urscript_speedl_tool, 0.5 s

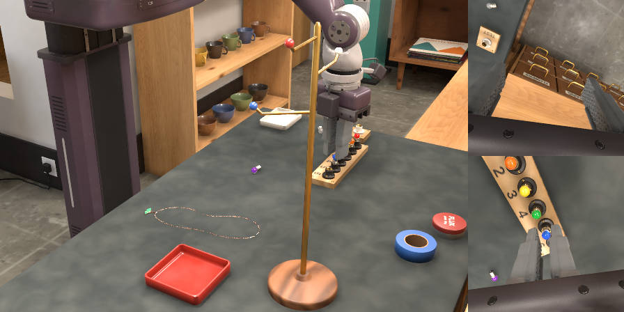R 182 471 954, 0 100 -1, 72 0 -70, 15. L 272 324 1263, 0 100 -1, 26 1 97, 94. Camera 526, 0 45 89, 100 1 0

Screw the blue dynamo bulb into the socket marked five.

speedl(in_tool([-0.001, 0.000, 0.000, 0.00, 0.00, -2.25]), a=5) # right
rq_move(215) # right
speedl(in_tool([0.000, 0.000, 0.000, 0.00, 0.00, 0.00]), a=5) # left
rq_move(0) # left
